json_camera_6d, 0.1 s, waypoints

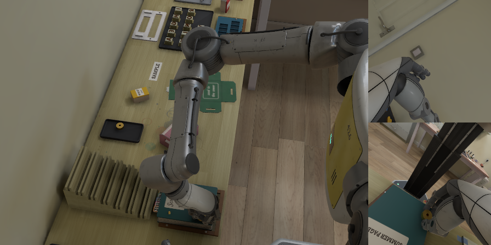R 46 255 1265, -1 65 76, 98 16 -12, 15, tips 16 34 134, 26 67 135, 6 64 134, -11 46 60. L -76 260 839, -67 -64 38, 74 -50 46, 104, tips 9 10 133, 25 -112 135, 6 -113 135, -11 -113 131. Base. Camera 1176, 1 -65 -76
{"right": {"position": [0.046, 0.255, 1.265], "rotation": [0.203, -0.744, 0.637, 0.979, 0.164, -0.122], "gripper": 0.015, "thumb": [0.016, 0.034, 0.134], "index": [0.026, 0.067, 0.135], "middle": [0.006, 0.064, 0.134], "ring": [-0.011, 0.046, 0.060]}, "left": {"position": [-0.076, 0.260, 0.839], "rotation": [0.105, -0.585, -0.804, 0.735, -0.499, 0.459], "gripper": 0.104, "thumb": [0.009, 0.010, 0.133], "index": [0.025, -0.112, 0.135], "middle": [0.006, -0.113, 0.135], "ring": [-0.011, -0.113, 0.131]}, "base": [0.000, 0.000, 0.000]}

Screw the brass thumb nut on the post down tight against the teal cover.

{"right": {"position": [0.048, 0.254, 1.268], "rotation": [0.619, -0.590, 0.519, 0.785, 0.475, -0.397], "gripper": 0.001, "thumb": [0.016, 0.047, 0.130], "index": [0.025, 0.060, 0.133], "middle": [0.007, 0.063, 0.134], "ring": [-0.012, 0.047, 0.060]}, "left": {"position": [-0.075, 0.258, 0.839], "rotation": [0.107, -0.586, -0.803, 0.735, -0.498, 0.461], "gripper": 0.104, "thumb": [0.009, 0.010, 0.133], "index": [0.025, -0.112, 0.135], "middle": [0.006, -0.113, 0.135], "ring": [-0.011, -0.113, 0.131]}, "base": [0.001, 0.000, 0.000]}
